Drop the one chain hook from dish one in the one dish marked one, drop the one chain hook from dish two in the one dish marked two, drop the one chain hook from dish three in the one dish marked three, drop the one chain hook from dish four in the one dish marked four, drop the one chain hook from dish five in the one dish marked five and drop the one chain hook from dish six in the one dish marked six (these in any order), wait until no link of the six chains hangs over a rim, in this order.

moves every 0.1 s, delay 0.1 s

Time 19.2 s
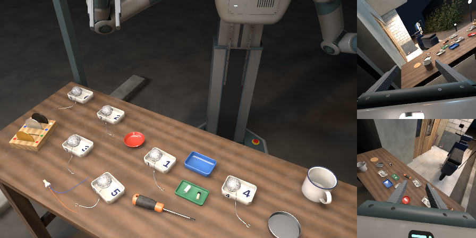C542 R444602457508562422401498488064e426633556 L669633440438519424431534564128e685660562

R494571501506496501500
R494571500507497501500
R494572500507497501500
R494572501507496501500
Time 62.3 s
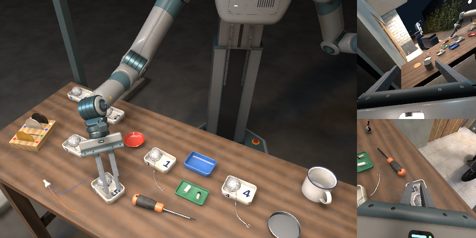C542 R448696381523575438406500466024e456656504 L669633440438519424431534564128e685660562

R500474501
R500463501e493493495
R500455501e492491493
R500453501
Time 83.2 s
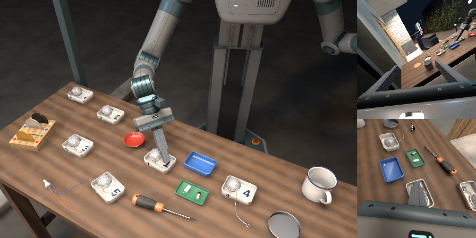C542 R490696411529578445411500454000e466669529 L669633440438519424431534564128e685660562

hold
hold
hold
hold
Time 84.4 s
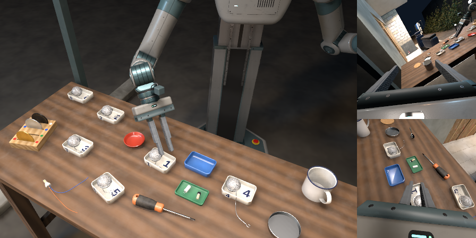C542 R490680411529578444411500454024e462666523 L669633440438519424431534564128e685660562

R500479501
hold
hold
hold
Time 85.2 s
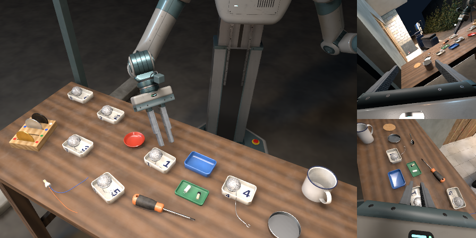C542 R492674409529578445411500453024e462664519 L669633440438519424431534564128e685660562

R536508469499499499500
R545509462e535506465
R547510459498499499500e538505463
R549510458498498500500e539503464
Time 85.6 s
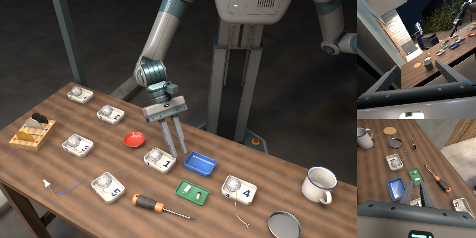C542 R505677397531577444412501453024e472666508 L669633440438519424431534564128e685660562

R549510459498498500500e538501464
R549509458e538498465
R548510459498499499500e538497466
R548509458498499499500
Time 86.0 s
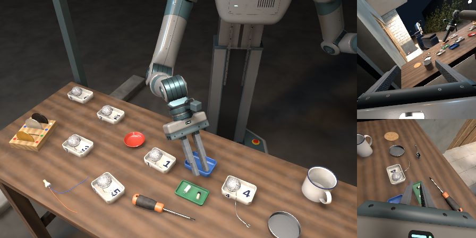C542 R522681382532576444413500451024e484666495 L669633440438519424431534564128e685660562

R548510458498499499500
R548511458498499499500
R546514460498498499500
R541520464
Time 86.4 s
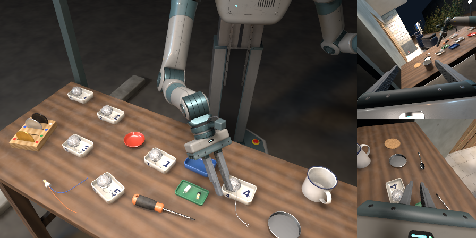C542 R536684369533575443414501450024e493664486 L669633440438519424431534564128e685660562

R536526469e532491480
R526527478e527494487
R517523486
R508514493
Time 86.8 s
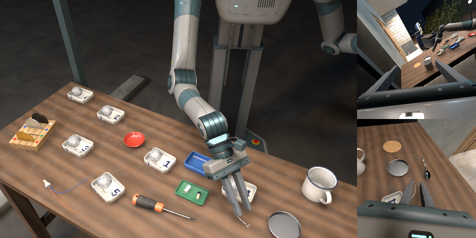C542 R548694358534575443414500448024e505660478 L669633440438519424431534564128e685660562

R502507498
hold
hold
hold
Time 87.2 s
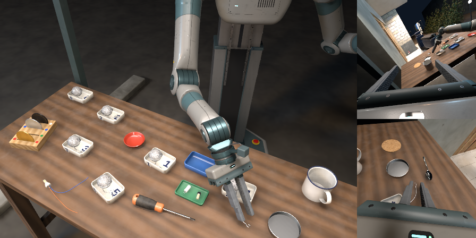C542 R549696357534575443414500449024e506660478 L669633440438519424431534564128e685660562

hold
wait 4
R499503500499500500488
R499508499
R499511498
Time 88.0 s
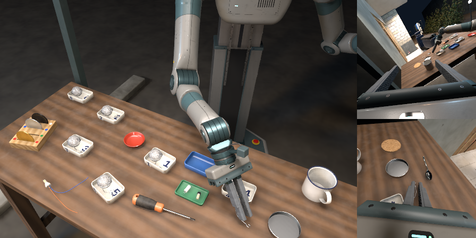C542 R549697357534574442414500449012e506660478 L669633440438519424431534564128e685660562

R500511498500499500500
R500510498
R500510500
hold
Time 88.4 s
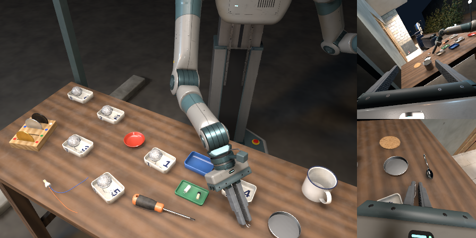C542 R549701356535574443415500448012e506660477 L669633440438519424431534564128e685660562

hold
R499500501
hold
hold
R499500501500500500497
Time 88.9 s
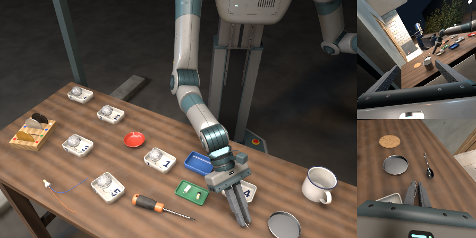C542 R549701356535574443415500448012e506660478 L669633440438519424431534564128e685660562

hold
R499500500500500500497
hold
R499500500500500500497
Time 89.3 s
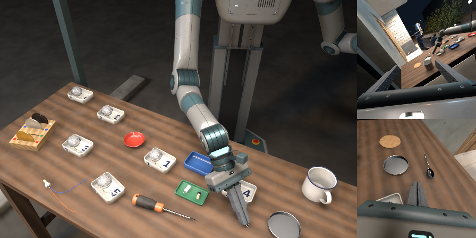C542 R549701356535574443415500448001e506660477 L669633440438519424431534564128e685660562

hold
hold
hold
R499492501
R499483503
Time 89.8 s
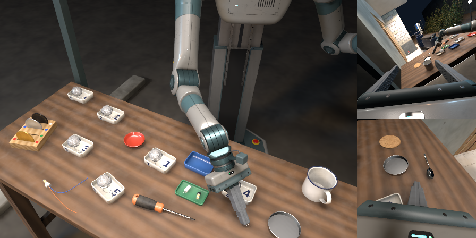C542 R549701356535574443415500448000e506660477 L669633440438519424431534564128e685660562

R499468506499497500500
R499457511499494500500e490496496
R499452515500488501500e483493492
R499452520501483501500e479490489
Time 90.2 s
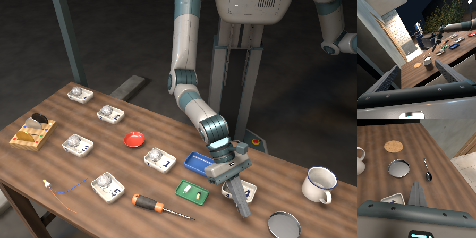C542 R549689359538574445418499443000e503659477 L669633440438519424431534564128e685660562

R501456526501479501500
R506461533501477500500
R512471539501477500500
R517479543501477500500
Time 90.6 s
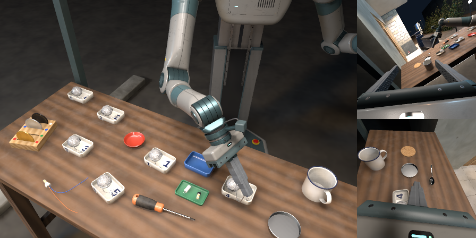C542 R551676369549575456434499425000e494656475 L669633440438519424431534564128e685660562

R517487539501480500500e492500503
R514493531501485500500
R508496519501491499500
R504498510500495499500
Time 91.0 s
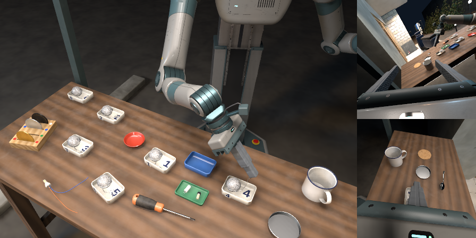C542 R556673380556575466449499414000e492657476 L669633440438519424431534564128e685660562

hold
hold
hold
hold
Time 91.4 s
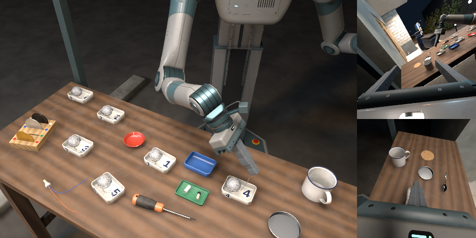C542 R557673380557575467451499413000e492657476 L669633440438519424431534564128e685660562

hold
hold
hold
R499508501
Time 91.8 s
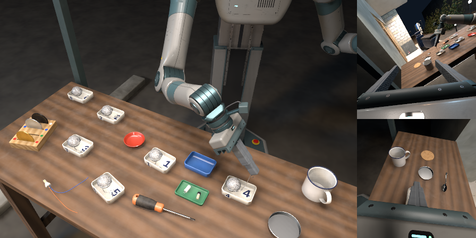C542 R557673380557575467451499413000e492657476 L669633440438519424431534564128e685660562

R499518501501500500500
R499533501
R500542501
R500546501e506510512
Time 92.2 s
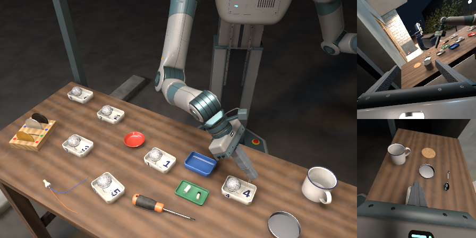C542 R557682380557575468451501413000e492658478 L669633440438519424431534564128e685660562

R499542501e507509511
R499535501
R499526501
R499515501
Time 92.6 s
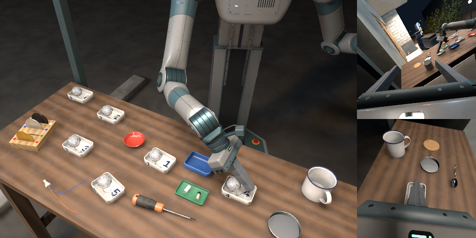C542 R557695380558575468451501413000e494661482 L669633440438519424431534564128e685660562

R499507501
hold
R499500501500500501500
hold
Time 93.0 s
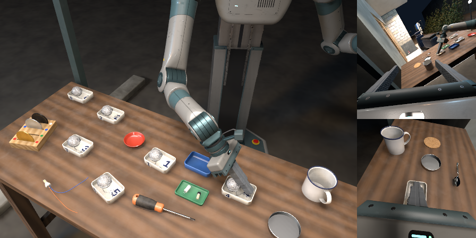C542 R557697380557575468451500413000e494661482 L669633440438519424431534564128e685660562

hold
hold
R499499501500500500524
hold
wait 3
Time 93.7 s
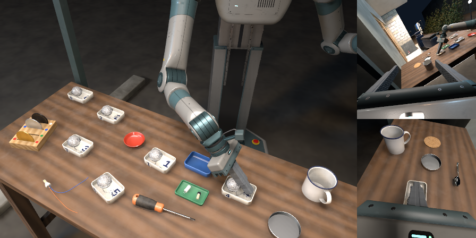C542 R557697380557576468451500413000e494661482 L669633440438519424431534564128e685660562

hold
hold
R499494501
R499487501
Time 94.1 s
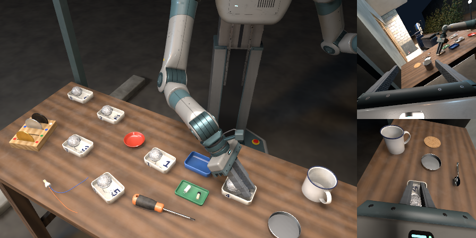C542 R557697380557576468451500413024e494661482 L669633440438519424431534564128e685660562

R499474501
R500462501
R500453501e498491488
R499450501e499490486
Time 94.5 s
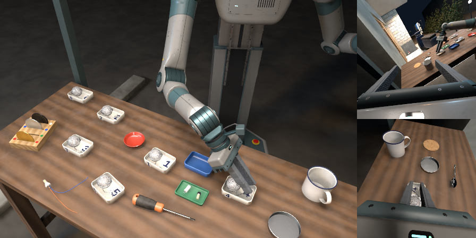C542 R557688380557576468451500413024e492659480 L669633440438519424431534564128e685660562

R499458501
R499468501
R499481501
R499491501
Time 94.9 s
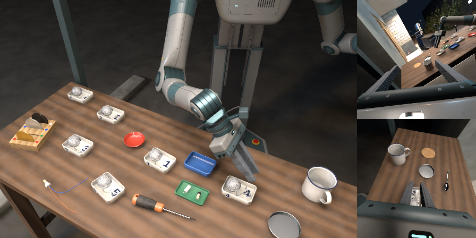C542 R557675380557576468451500413024e492657476 L669633440438519424431534564128e685660562

hold
hold
hold
hold
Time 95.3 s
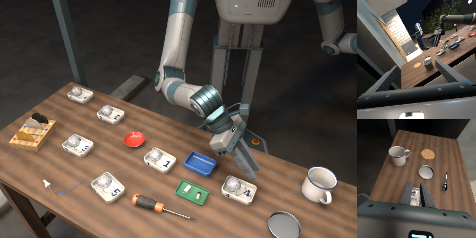C542 R557674380557576468451500413024e492656476 L669633440438519424431534564128e685660562

hold
hold
hold
R497496508500500500540
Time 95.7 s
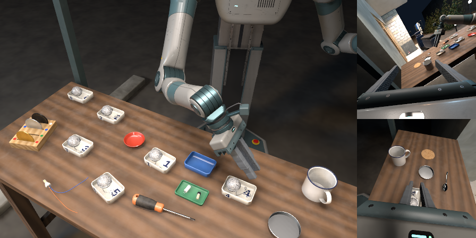C542 R557674380557576468451500413024e492656476 L669633440438519424431534564128e685660562

R495492517
R491487532
R488485543e485512523
R488485542e486511523
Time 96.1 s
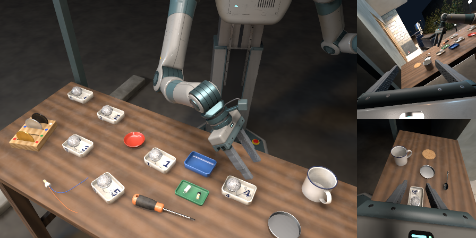C542 R555671387557576468451500413064e488659481 L669633440438519424431534564128e685660562

R490488533e490508517
R494493520
hold
hold
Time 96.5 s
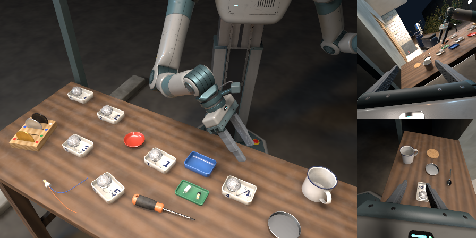C542 R552668397557576468451500413064e486661485 L669633440438519424431534564128e685660562

hold
hold
hold
hold
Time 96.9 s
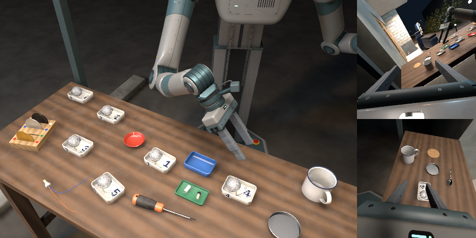C542 R552668397557576468451500413064e486661485 L669633440438519424431534564128e685660562

hold
hold
hold
hold
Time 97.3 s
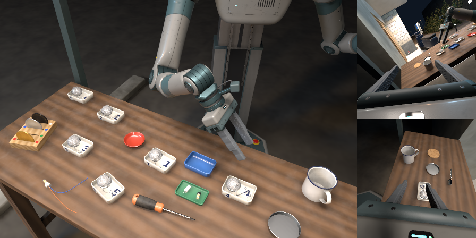C542 R552668397557576468451500413064e486661485 L669633440438519424431534564128e685660562

hold
hold
hold
hold
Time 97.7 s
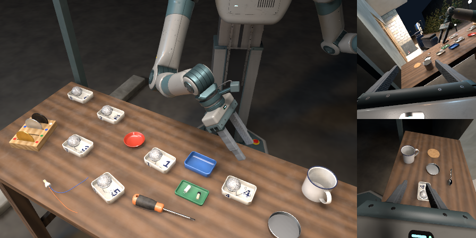C542 R552668397557576468451500413064e486661485 L669633440438519424431534564128e685660562

hold
hold
hold
hold
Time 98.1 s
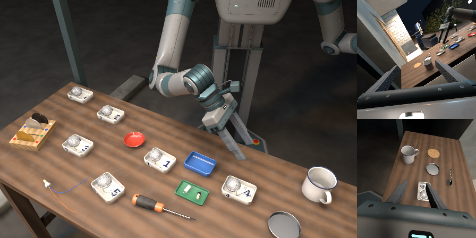C542 R552668397557576468451500413064e486661485 L669633440438519424431534564128e685660562

done
